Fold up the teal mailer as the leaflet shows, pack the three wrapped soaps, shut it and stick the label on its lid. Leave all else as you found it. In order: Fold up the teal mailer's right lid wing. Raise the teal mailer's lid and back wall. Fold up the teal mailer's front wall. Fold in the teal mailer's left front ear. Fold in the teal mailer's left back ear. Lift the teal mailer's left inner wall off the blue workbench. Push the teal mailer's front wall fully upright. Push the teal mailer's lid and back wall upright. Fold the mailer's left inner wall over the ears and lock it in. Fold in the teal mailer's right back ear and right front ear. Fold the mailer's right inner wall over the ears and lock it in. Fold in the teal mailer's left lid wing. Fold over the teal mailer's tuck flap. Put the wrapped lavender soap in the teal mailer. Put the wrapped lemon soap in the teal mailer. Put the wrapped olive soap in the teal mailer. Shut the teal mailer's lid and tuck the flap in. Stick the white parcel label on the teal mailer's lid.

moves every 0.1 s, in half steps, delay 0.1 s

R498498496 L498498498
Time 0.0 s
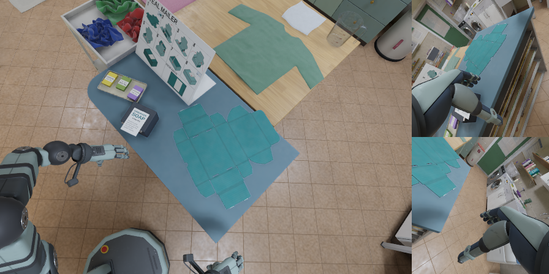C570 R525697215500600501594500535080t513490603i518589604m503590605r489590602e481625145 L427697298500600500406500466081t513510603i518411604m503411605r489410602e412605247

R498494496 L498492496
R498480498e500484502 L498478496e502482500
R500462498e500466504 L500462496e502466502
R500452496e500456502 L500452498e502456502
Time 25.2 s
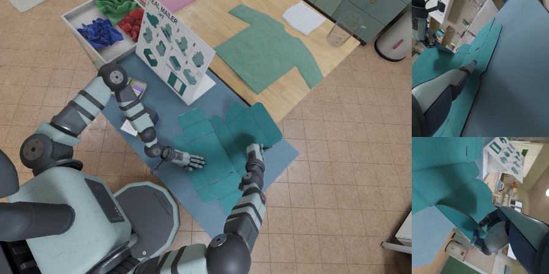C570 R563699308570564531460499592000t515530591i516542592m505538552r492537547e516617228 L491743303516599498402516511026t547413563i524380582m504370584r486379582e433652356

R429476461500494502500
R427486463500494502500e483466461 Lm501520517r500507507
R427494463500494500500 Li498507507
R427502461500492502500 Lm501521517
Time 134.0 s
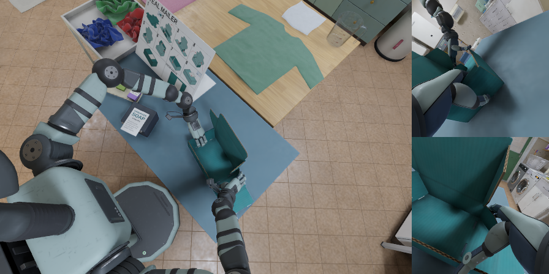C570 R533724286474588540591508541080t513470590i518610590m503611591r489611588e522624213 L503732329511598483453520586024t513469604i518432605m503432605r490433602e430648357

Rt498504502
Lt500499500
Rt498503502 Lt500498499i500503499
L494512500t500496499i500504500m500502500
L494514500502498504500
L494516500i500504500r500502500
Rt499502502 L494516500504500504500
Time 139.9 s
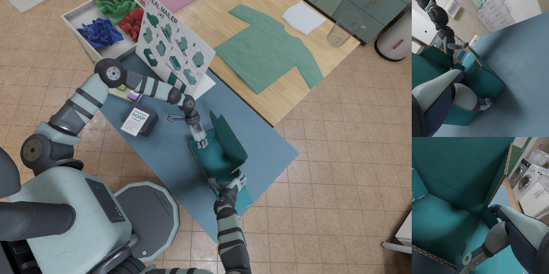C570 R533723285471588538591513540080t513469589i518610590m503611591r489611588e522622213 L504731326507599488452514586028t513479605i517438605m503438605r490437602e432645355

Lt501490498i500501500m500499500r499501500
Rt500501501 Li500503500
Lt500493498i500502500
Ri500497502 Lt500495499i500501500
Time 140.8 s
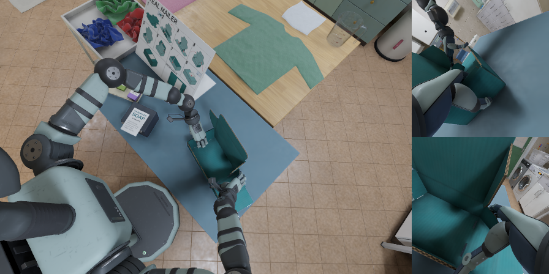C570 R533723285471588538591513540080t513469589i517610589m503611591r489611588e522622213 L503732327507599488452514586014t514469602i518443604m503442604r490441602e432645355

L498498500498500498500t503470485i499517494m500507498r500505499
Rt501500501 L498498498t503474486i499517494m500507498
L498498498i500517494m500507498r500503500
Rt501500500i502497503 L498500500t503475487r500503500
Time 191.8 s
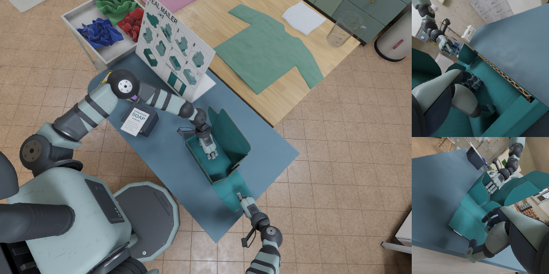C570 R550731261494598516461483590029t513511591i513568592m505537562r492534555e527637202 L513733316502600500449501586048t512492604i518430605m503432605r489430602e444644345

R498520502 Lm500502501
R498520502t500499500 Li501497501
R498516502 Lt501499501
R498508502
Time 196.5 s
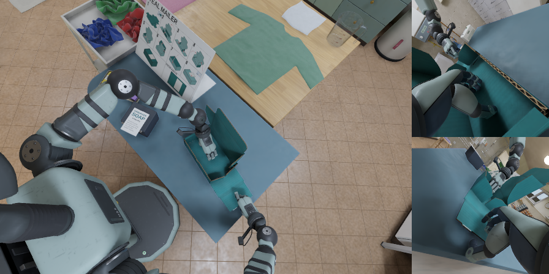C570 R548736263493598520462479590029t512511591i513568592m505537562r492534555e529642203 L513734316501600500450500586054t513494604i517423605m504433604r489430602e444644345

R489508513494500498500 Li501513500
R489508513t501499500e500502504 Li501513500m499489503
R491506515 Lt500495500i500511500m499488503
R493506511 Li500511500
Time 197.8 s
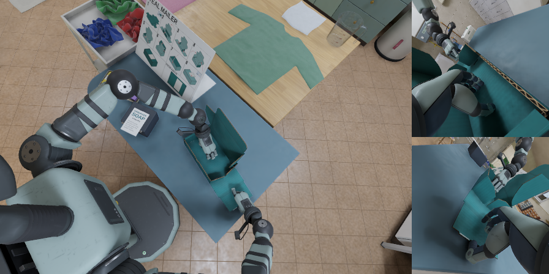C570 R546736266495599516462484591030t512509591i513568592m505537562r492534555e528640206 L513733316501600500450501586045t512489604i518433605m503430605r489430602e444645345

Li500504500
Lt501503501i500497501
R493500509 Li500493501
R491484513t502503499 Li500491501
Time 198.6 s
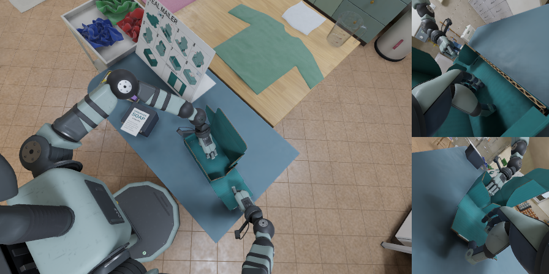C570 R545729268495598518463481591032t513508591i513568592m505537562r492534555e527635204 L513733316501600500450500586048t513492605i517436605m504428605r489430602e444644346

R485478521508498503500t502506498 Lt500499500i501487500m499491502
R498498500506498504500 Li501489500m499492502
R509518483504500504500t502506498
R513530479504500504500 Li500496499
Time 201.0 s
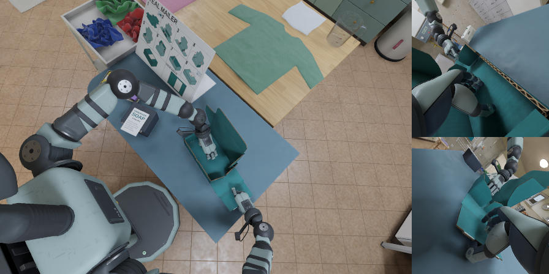C570 R544735269490596525463473589029t513511591i513568592m505537562r492534555e529644203 L513733316502600500450501586047t512490605i518432605m503430605r489430602e444644345

R491466515504500500500 Lt501501500i500501500
R491452515504500500500
R489444517504500502500 Lt501502500m499493502
R486440525 Li500500501
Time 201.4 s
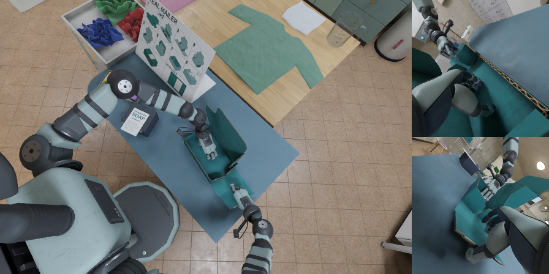C570 R542726271490596528463470588030t513510591i513568592m505537562r492534555e528638202 L513733316502600500450501587047t512490605i518432605m503431605r489430602e444644345

R480438531502500502500
R477440540
R473446546
R470454552498500498500 Lt500499500m500494502
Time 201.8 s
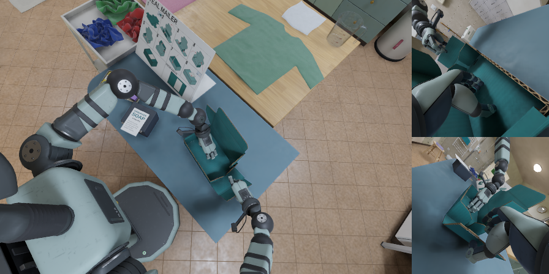C570 R537714279489595529463469588030t513510591i513568592m505537562r492534555e525629203 L513733316501600500450501586049t513492605i517431606m503429606r489430602e444644345

R466462556496500498500t501501500e490470527 Li501500500
R462472561494500498500
R462482563492500497500
R464492561490500495500 Lt499500500
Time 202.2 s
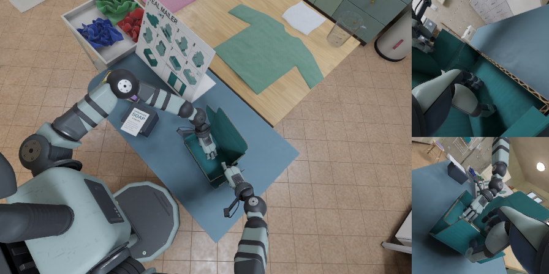C570 R530708291491596525463474589029t513511591i513568592m505537562r492534555e522623211 L513733316502600500450501586049t513491605i518431606m504429605r489430602e444644346

R471498548490500495500 Lm499495502
R496500504 Lt499499500i500500499
R523500460498500500500t499500500
R538510437
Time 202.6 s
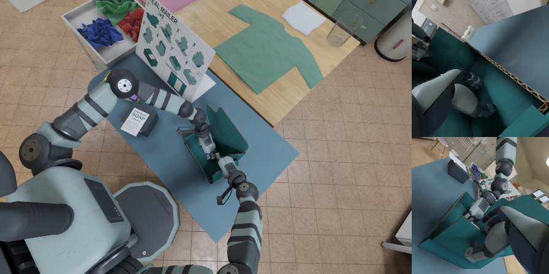C570 R529707291493598520462479590029t513511591i513568592m505537562r492534555e521620213 L513733316501600500450501586049t513491605i518431605m503429605r489430602e444644345

R540516435 Lt499500500m499497502
R540514437 Li500500501
R540504437
R539488431502498500500
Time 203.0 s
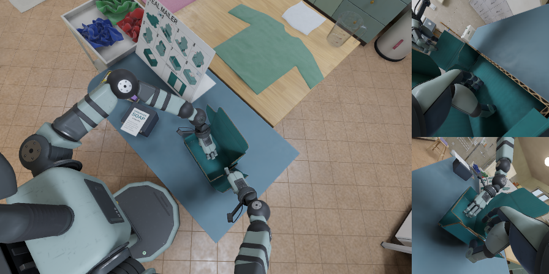C570 R537709279493598520462479590029t513511591i513568592m505537562r492534555e522622205 L513733316501600500450501586049t513492605i518431605m503429605r489430602e444644345

R541474421502494502500 Lm500497502
R540476413502486502500 Li499499500
R536486415502482502500 Lt499499500
R522496446502488502500
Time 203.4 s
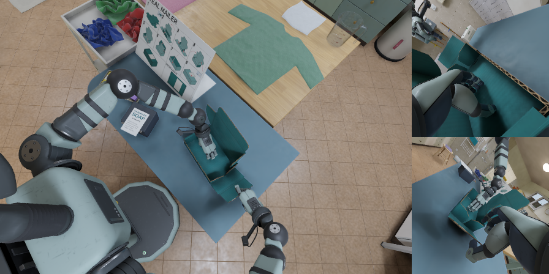C570 R547705260490597522454476586029t513511591i513568592m505537562r492534555e521624194 L513733316501600500450501586049t513492605i518431605m503430605r489430602e444644345

R509498481
Lm500497502
hold
hold
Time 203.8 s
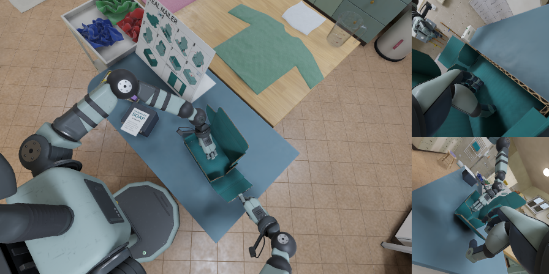C570 R547705259490597522454476585029t513511591i513568592m505537562r492534555e521624193 L513733316501600500450501586049t512491605i518431605m503430605r489430602e444644345

Lt499498500m500498502
Ri500501501
Rt501496506i500505507m500500508r500499504
Rt502489512i502516511m499508527r499501522
Rt498483512i503521509m498533540r498524543 Li499498501
Rt500483507i504518504m499550533r498548542
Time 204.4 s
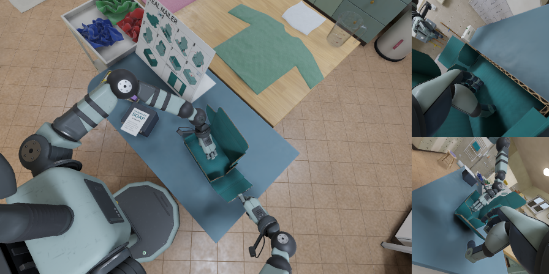C570 R547705259490597522454476585042t514504600i514580601m504539580r491532569e521624193 L513733316501600500450501586049t512491605i518431605m503430605r489430602e444644345

Rt501490501i503506501m499545516r499550525 Lm501499502
Rt501496500i502498502r500533506 Lt501500500
Rt499498499i501497501r500514499 Lt501501500
Rt500498500m500503500r500509498 Li499497500
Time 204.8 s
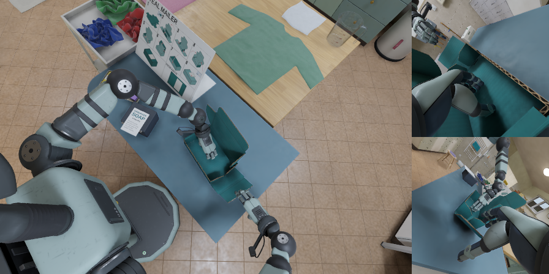C570 R547705259490597522454476585080t514491604i517590604m503588605r490583604e521624193 L513733316501600499450501587047t512490605i518431606m503430606r489430602e444644345

R500500500t499504501i500498501m500498500r500502499
R502504496500498500500t500509501i500497500m500494500r500496499 Lm501499501
R501508490500496500500t499512501i500495500m500491500r500491500
R501510486500494500500t500510500i500492500m500489500r500489500 Lt501501500i499497499
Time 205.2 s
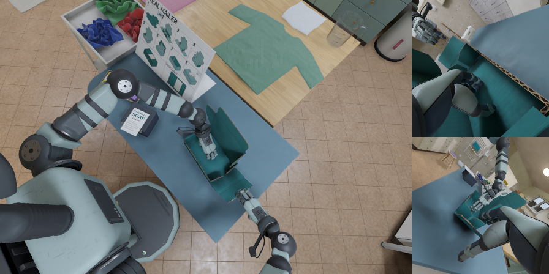C570 R547705258489597522453476585077t513494604i517584605m503585605r490584602e521625193 L513733316501600499450501587048t512490604i518431606m503430605r489430602e444644345

R503510486498494500500i500491500m500489500r500489500
R503512488500496500500t500503499i500490500m500489500r500489500 Li499497500
R501514490500496500500t500503498i500490500m500495500r500496500 Li499497500
R499518492502496502500i500496500m500495500r500496500
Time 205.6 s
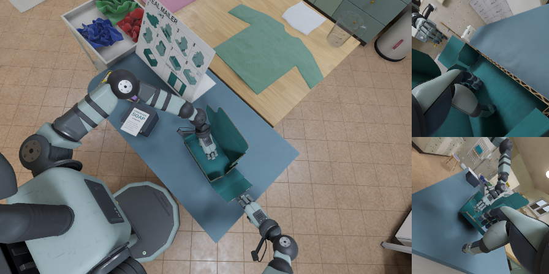C570 R548708255489597521450476583056t513504605i517573605m503572605r490571602e522627192 L513733316501600500450500586049t513491604i517430605m504430605r489430602e444644345

R500524496504496504500t500504500i500497500
R500532498506498504500t500505500 Lt500501500m500499502
R498538500508500503500t500505500i500497500
R498542504508500505500t500501500i500499500 Li500498501
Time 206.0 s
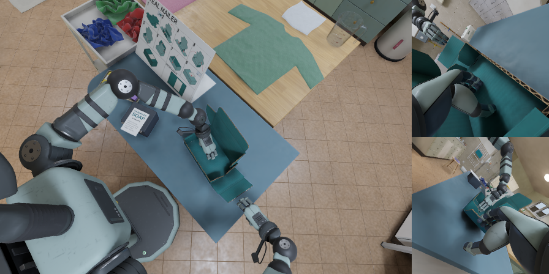C570 R548715254486596525449471581046t513509604i517568605m503569605r490569602e525633192 L513733316501600500450500586049t513491604i517430605m504430605r489430602e444644345

R498542502508500505500t500501500
R498526502
Lm500500502
R498500504500500500500 Li500498500
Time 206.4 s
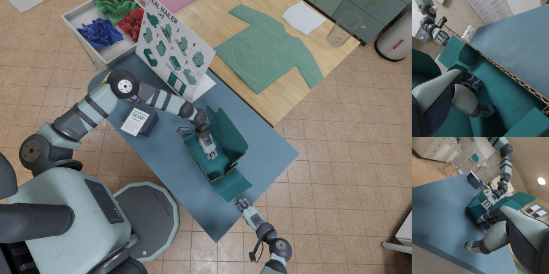C570 R548720254483594529449466579046t513510604i517568605m503569605r490569602e526640192 L513733316501600500450501586049t513491604i517430605m504430605r489430602e444644345

R498500502 Lt500499500
R498500502
R493500513504500502500 Li501499500m499500501
R486500527506500504500
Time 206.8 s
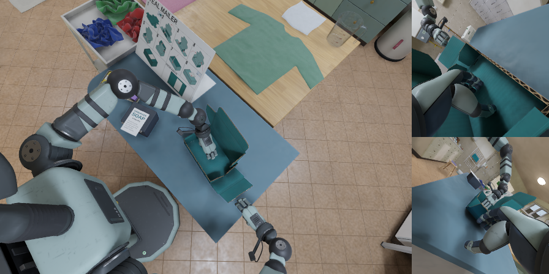C570 R547720255483594530450465579045t513510604i517568605m503569605r490569602e527640192 L513733316502600500450501586049t513491604i517430605m504430605r489430602e444644345

R480492533508500505500
R476482536508500505500 Lm499500502
R477478538508500505500
R475478542508500505500
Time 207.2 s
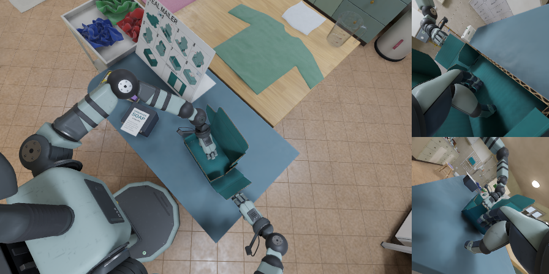C570 R543718261479591535451459577045t513510604i517568605m503568605r490569602e527641192 L513733316501600500450501586049t513492604i517430605m504430605r489430602e444644345

R473482542506500504500e500500502
R473484544504500504500e500500504 Li501499501
R475486544504500502500e503498514
R475492542502500502500m501500500
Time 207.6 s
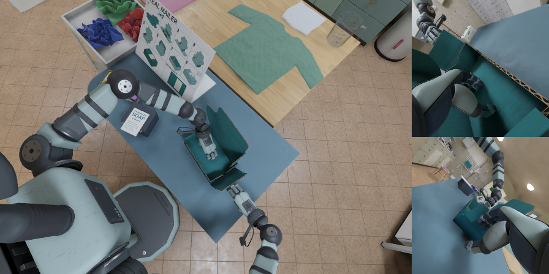C570 R537714271476589539452454575045t513510604i517568605m503568605r490569602e527640194 L513733316502600500450501586048t513491604i517430606m504430605r489430602e444644345

R477496540 Li502499500
R477498538
R478500536
R478502536
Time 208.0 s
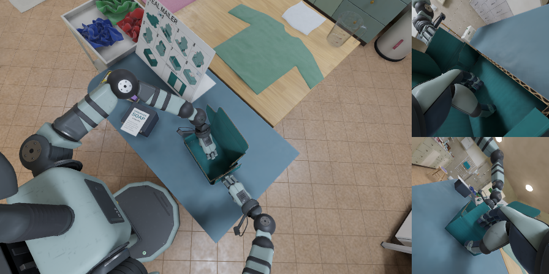C570 R532713278476589540453454575045t513510604i517568605m504568605r490569602e528639199 L513733316502600500450501586048t513491604i518430605m504431605r489430602e444644345

R478506536 Lm499499501
R478512536498500498500m499502500
R478520534494500496500
R480528531492500495500
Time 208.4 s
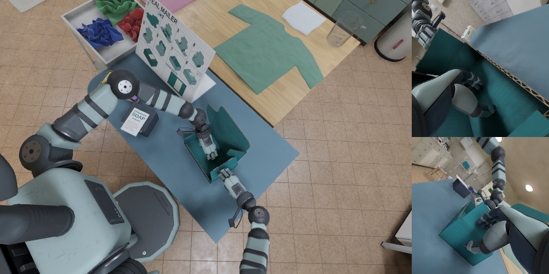C570 R529714284476589540453454575042t513510604i517564605m504566605r490569602e528638204 L513733316501600500450501586048t513491604i518430605m503431605r489430602e444645345

R484532527490500495500i501505501m499503501 Li500499501m499498502
R488532523490500495500i501506500
R491534515487500493500i501505500m500501500
R493532511487500491500i500501500m501500500 Lt500501500
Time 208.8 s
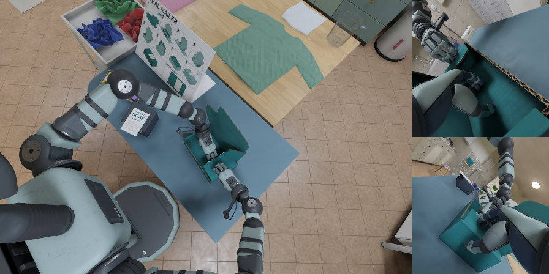C570 R525720290479592534451460578046t513510604i518569605m503569605r490569602e528639211 L513733316501600500450501586048t513490604i518429606m503430605r489430602e444645345

R496520506492500495500i500499500 Li500501500m499499501
hold
Ri500498500m500499500
R500500500m500498500
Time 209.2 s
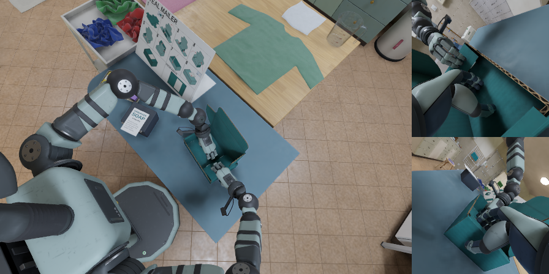C570 R525723290482594530450466579046t513510604i518569605m504569605r490569602e528638213 L513733316501600499450501587049t513491604i518429605m503430605r489430602e444645345

Ri499498500 Li500502500
hold
Rm500499501 Lm500499501
hold
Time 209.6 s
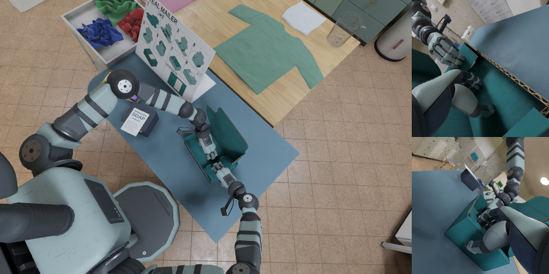C570 R525723290482594530450466579045t513510604i517568605m504568605r490569602e528638213 L513733316501600500450501587049t513491604i518430605m503430605r489430602e444644345

hold
hold
hold
R502512502497500488500t500503500i500497500m500499500r500497500 Lt500500501i499502500
